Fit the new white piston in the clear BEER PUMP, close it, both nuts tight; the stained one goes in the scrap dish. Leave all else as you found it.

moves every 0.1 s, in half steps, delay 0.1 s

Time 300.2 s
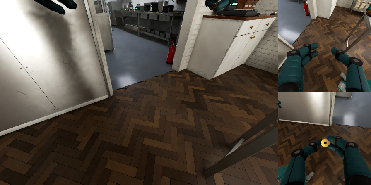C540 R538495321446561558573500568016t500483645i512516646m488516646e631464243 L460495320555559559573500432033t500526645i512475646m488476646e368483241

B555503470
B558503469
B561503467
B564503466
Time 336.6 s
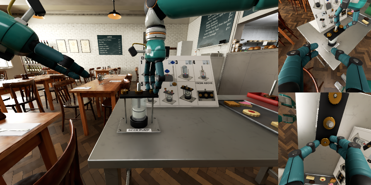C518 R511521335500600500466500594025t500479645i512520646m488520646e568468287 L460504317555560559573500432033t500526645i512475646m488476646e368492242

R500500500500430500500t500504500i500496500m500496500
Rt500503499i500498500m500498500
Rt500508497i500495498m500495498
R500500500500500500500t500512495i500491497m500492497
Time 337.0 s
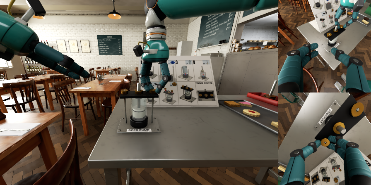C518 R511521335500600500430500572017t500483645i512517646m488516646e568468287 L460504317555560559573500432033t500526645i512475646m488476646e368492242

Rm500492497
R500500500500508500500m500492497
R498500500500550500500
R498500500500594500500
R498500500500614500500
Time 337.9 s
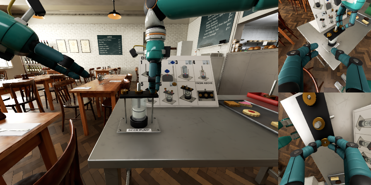C518 R511521335500600500535500594016t500483644i512516646m488516645e568468287 L460504317555560559573500432033t500526645i512475646m488476646e368492242

R500500502500618500500
R500500502500618500500
R500500502500620498500
R500500502500618498500
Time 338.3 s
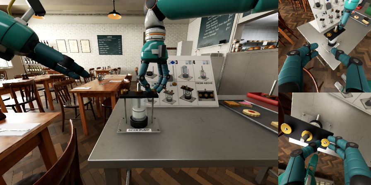C518 R510521335500600500595500531016t500483644i512516646m488516645e567469287 L460504317555560559573500432033t500526645i512475646m488476646e368492242

R502500502500618500500
R502500502500620500500
R502500502500620500500
R502500502500618500500
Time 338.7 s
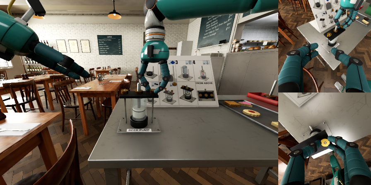C518 R510521336500600500584500446016t500483644i512516646m488516645e567469287 L460504317555560559573500432033t500526645i512475646m488476646e368492242

R502500502500618500500
R502500500500618500500
R502500500500620498500
R502500500500620500500
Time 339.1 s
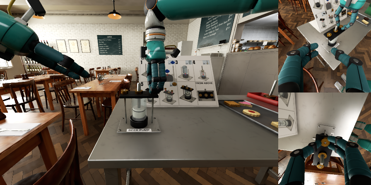C518 R511521336500600500511501401016t500483644i512516646m488516645e567469287 L460504317555560559573500432033t500526645i512475646m488476646e368492242

R502498500500618500500t500508497i500494498m500494498
R502500498500618500500t500503499i500498499m500498499e500508500
R502500498500610500500t500499500i500501500m500501500
R502500500500570500500t500498500i500502500m500502500
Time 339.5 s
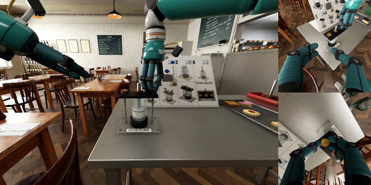C518 R511521336500600501431500428017t500483645i512516646m488516646e567470287 L460504317555559559573500432033t500526645i512475646m488476646e368492242

R500500500500518500500t500498500i500503500m500502500
R498500500500456500500t500498500i500502500
R498500500500406500500m500501500
R498496500500386500500i500501500
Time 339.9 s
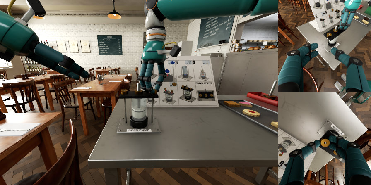C518 R511521336500600500433500425022t500480645i512519646m488519646e567470287 L460505317555560559573500432033t500526645i512475646m488476646e368492242

R500494500500382500500t500498500i500502500m500502500
R500492500500380500500m500502501
R498492500498382500500t500498501
R498494500500382500500
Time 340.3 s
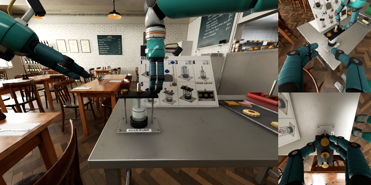C518 R511520336500600500516500401025t500478645i512521646m488521646e567469287 L460505317555560559573500432033t500526645i512475646m488476646e368492242

R498496500500380500500
R500498500500380500500
R500498498500380500500
R500500498500382500500
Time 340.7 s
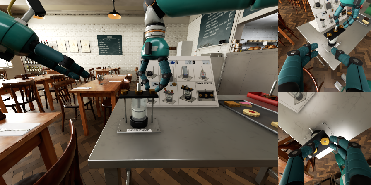C518 R511519336500600500587500450027t500477646i512521646m488521647e567468287 L460505317555560559573500432033t500526645i512475646m488476646e368492242

R500500500500382500500
R500500500500382500500
R500500498500382502500
R500502498500382502500
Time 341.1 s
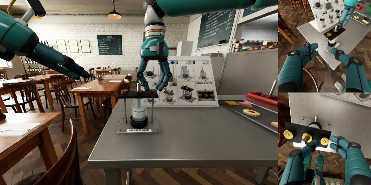C518 R510519335500600500593500536027t500477646i512521646m488521647e567467287 L460505317555560559573500432033t500526645i512475646m488476646e368492242

R502504500500382500500
R502504500500380500500
R500504500500382500500
R500506500500382500500
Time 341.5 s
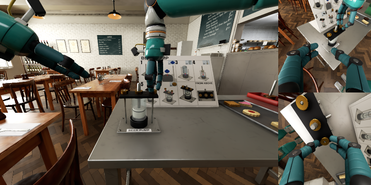C518 R511520335500600500531500595027t500477646i512521646m488521647e568468287 L460505317555560559573500432033t500526645i512475646m488476646e368492242

R502506500500382500500t500505500i500497501m500496500
R502506500500382500500i500496501m500495500
R502504500500390500500t500505500m500495500
R500502500500430500500t500502499i500499499m500499499
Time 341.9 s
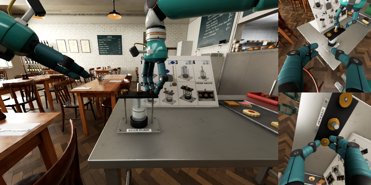C518 R511521335500600500447500585021t500481646i512519647m488518647e568468287 L460504317555560559573500432033t500526645i512475646m488476646e368492242

R500500500500474500500t500505497i500497498m500497498
Rt500510496i500494497m500494497
Rt500508497
R500498500500508500500
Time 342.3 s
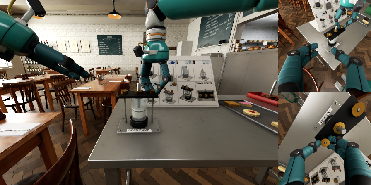C518 R511521335500600500430500572017t500483645i512517646m488516646e568468287 L460505317555560559573500432033t500526645i512475646m488476646e368492242

R498498500500550500500t500508498
R498498500500594500500t500508497
R498498500500614500500i500494498m500494498
R498498502500618500500t500509496m500493498
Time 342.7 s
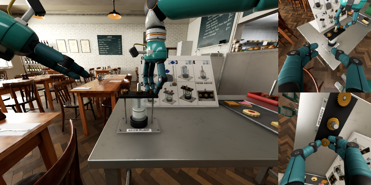C518 R511521335500600500470500595017t500483645i512517646m488516646e568468287 L460504317555560559573500432033t500526645i512475646m488476646e368492242

R498498502500620500500t500511496i500493498m500492498e498506502
R498498502500620500500i500493498m500492498
R498498502500618500500i500493498
R500498502500618498500t500512496
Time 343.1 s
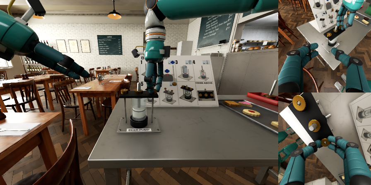C518 R510521335500600500556500583016t500483645i512516646m488516646e568469287 L460504317555560559573500432033t500526645i512475646m488476646e368492242

R500500502500618498500m500492497
R500500502500620500500
R500500502502618500500
R502500502500618500500
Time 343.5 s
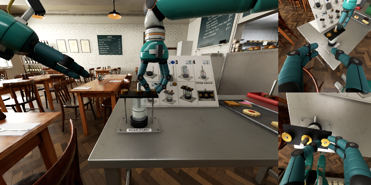C518 R510521335500600500600500510016t500483645i512516646m488516646e567469287 L460504317555559559573500432033t500526645i512475646m488476646e368492242

R502500502500620500500
R502500502500620500500
R502500502500618498500
R502500502500618500500
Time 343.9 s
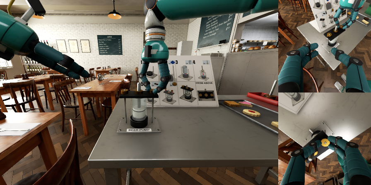C518 R510521336500600500570501429016t500483645i512516646m488516646e567469287 L460504317555560559573500432033t500526645i512475646m488476646e368492242

R502498500500618500500
R502498500500620500500e500508500
R502500500498620500500
R502500498500618500500t500508497i500494498m500493498
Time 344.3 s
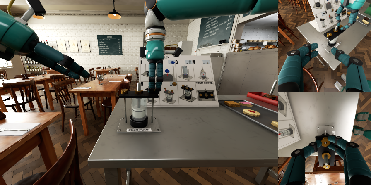C518 R511521336500600500489500401016t500484645i512516646m488516646e567469287 L460504317555560559573500432033t500526645i512475646m488476646e368492242

R502500498500618500500t500503499i500498499m500498499
R502500498500610500500t500499500i500501500m500501500
R500500498500570500500t500498500i500502500m500502500
R500500500500518500500t500497500i500503500m500503500
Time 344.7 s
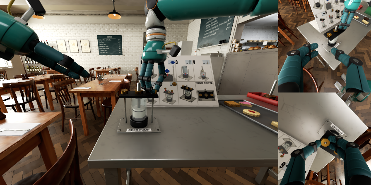C518 R511521336500600501420500440019t500482646i512517646m488518646e568470287 L460504317555560559573500432033t500526645i512475646m488476646e368492242

R500500500498456500500t500497500i500504500m500503500
R498498500500406500500i500503500
R498496500500384500500t500498500i500501500
R498494500500382500500i500501500
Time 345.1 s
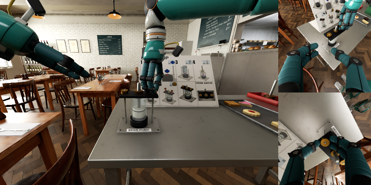C518 R511521336500600500451500413025t500479646i512521646m488521646e567470287 L460504317555560559573500432033t500526645i512475646m488476646e368492242

R498494500500382500500t500499500
R498492500500380500500t500499500
R500494500500380500500m500501500
R500496500500382500500
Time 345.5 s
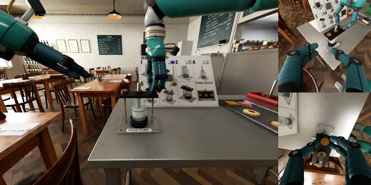C518 R511520336500600500537500407027t500478646i512521646m488521646e567468287 L460504317555560559573500432033t500526645i512475646m488476646e368492242

R500498500500382500500
R498498500500382500500
R498500498500382500500
R500500498500382502500
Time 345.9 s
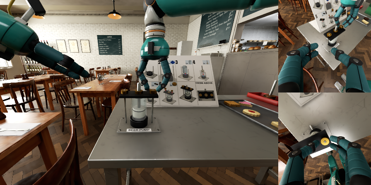C518 R510519336500600500595500470027t500477646i512521646m488522646e567468287 L460504317555560559573500432033t500526645i512475646m488476646e368492242

R502500498500382502500
R502500500500382500500
R500502500500380500500
R500502498500382500500
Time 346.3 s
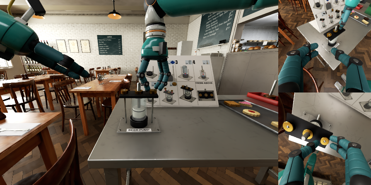C518 R511519335500600500583500555027t500477646i512521646m488522646e567467287 L460504317555560559573500432033t500526645i512475646m488476646e368492242

R502504498500380500500
R502504500500382500500
R502506500500382500500
R500508500500380500500t500505500i500497500m500496500
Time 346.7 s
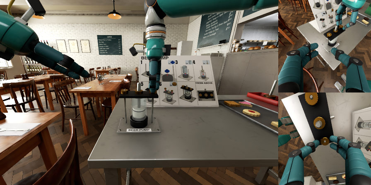C518 R511520335500600500510500600027t500477646i512521646m488522646e568468287 L460504317555560559573500432033t500526645i512475646m488476646e368492242

R500506500500382500500i500496500m500495500
R500502500500390500500t500505500
R502500502500430500500t500501500i500496500m500496500
R500500502500474500500t500504498i500499499m500498499
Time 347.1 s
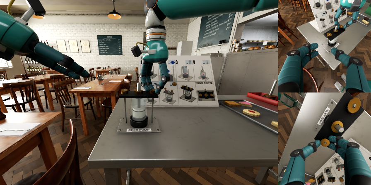C518 R511521335500600500434500575020t500481646i512518646m488518647e568468287 L460504317555560559573500432033t500526645i512475646m488476646e368492242

Rt500509496i500496498m500495498
Rt500514494i500493497m500492497
R500500500500508500500t500512495
R498498500500548500500t500512495i500493498
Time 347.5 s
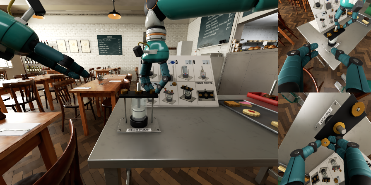C518 R511521335500600500431500572016t500483645i512517645m488516646e568468287 L460504317555560559573500432033t500526645i512475646m488476646e368492242

R498498500500590500500t500512496
R498498500500610500500
R498498500500614500500
R498498502500614500500
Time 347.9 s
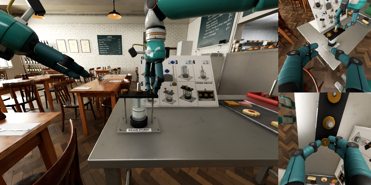C518 R511521335500600500489500599016t500483645i512516645m488516646e568468287 L460504317555559559573500432033t500526645i512475646m488476646e368492242

R498500502500614500500e496508500
R498500502500616500500
R500500502500616500500
R500500504500616498500
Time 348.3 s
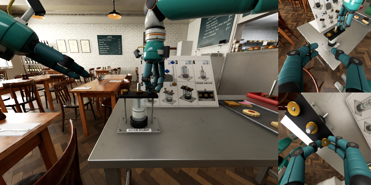C518 R510521335499600500568500573016t500484645i512516645m488516646e567469287 L460504317555559559573500432033t500526645i512475646m488476646e368492242

R500500504500614498500
R502500502500614500500
R502500502500614500500
R502500504500616498500
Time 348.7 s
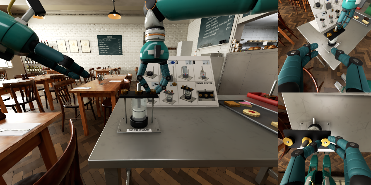C518 R510521335499600500600501497016t500484645i512516645m488516646e567469287 L460504317555560559573500432033t500526645i512475646m488476646e368492242

R502500502500616498500
R504500502500614500500
R504500502500614500500
R502500500500614500500m500491497
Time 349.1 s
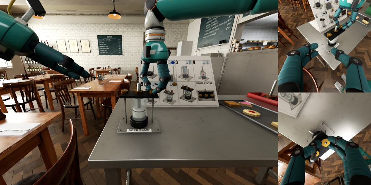C518 R511521336499600500563501422015t500484645i512515645m488517646e567469287 L460504317555560559573500432033t500526645i512475646m488476646e368492242

R500500496500608500500i500497499m500489496
R498500496500568500500
R494500498498524500500m500487495
hold
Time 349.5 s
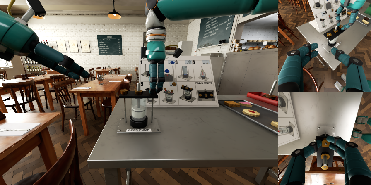C518 R511521336500600501506501400015t500484645i512513645m488519646e567469287 L460504317555560559573500432033t500526645i512475646m488476646e368492242

R496500498500500500500
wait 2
Rt500508497i500499500m500490497
Rt500503499m500497499
Rt500499500i500501500m500501500
Rt500498500i500502500m500502500
Rt500497500i500504500m500503500
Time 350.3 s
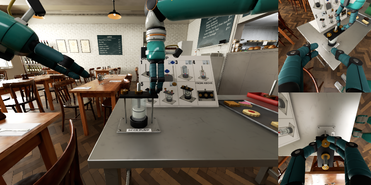C518 R511521336500600500505500400016t500483645i512514645m488519647e567469287 L460504317555560559573500432033t500526645i512475646m488476646e368492242

R496500498t500497500m500503500
Rm500501500
Ri500501500m500499500
R500498500
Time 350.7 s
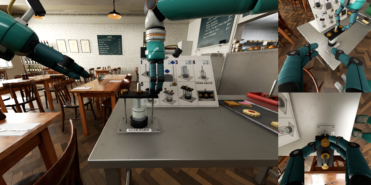C518 R511521336500600500506500400023t500480645i512518645m488522647e567469287 L460504317555560559573500432033t500526645i512475646m488476646e368492242

R500482500
R500462500
R504440496t500498500i500501500
R510430492502494498500t500495500i500505501m500503500
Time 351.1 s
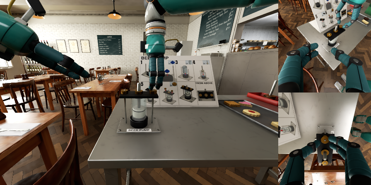C518 R511516336500600500506500400023t500480645i512518645m488521647e567467287 L460504317555560559573500432033t500526645i512475646m488476646e368492242

R516446488516470494500t500495500i500506501m500504500e530476494
R520472480530442488500t500496500
R526490476536428486500i500503501
R530496474538424484500
